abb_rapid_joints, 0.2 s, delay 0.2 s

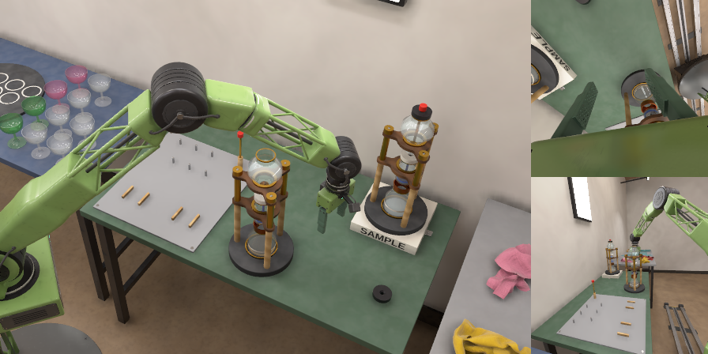R joints 13 44 81 0 55 51, 949 -208 245, 0 0 -100, -90 -43 0, 80. Torso joints 571. Base. Camera 293 -1223 1556, 29 66 -69, 93 -37 4
MoveAbsJ [13.2,43.6,81.1,0.0,55.4,51.1], vmax, fine, tool0;
g_MoveTo 80.2;
Set_torso [571.2];
Set_base [0.0,0.0,0.0];

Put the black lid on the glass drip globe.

MoveAbsJ [15.4,51.8,73.2,0.0,55.1,49.2], vmax, fine, tool0;
